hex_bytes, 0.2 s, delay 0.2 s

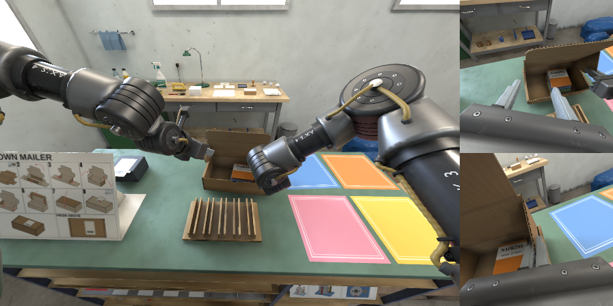R 151 427 473, 14 49 86, 98 3 -17, 2. L -95 314 426, 28 66 70, 88 12 -46, 62. Base. Head 6 38. Camera 561, 0 62 79, 100 0 0

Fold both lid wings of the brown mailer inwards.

800800800800800800FFF96782983369D722A036FB800800800800800
